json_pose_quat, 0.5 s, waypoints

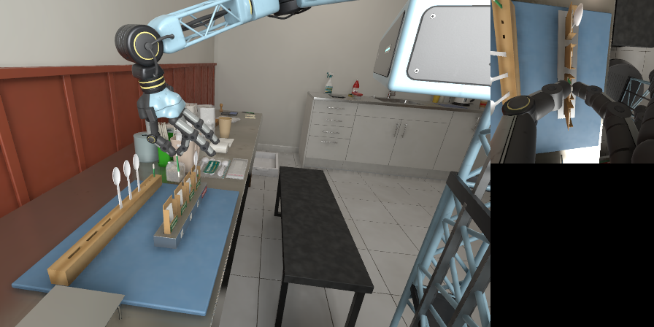R 638 -57 233, -8 -30 -95, -95 -27 17, 0, tips 0 -14 176, 30 111 168, 0 9 178, -30 110 168. Base. Camera 200 513 482, 34 -86 -37, -92 -39 7
{"arm": {"position": [0.638, -0.057, 0.233], "rotation": [0.149, 0.794, -0.587, 0.056], "gripper": 0.000, "thumb": [0.000, -0.014, 0.176], "index": [0.030, 0.111, 0.168], "middle": [0.000, 0.009, 0.178], "ring": [-0.030, 0.110, 0.168]}, "base": [0.000, 0.000, 0.000]}

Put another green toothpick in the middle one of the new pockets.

{"arm": {"position": [0.622, -0.050, 0.227], "rotation": [0.151, 0.793, -0.589, 0.047], "thumb": [0.000, -0.010, 0.175], "middle": [0.000, 0.004, 0.176]}}
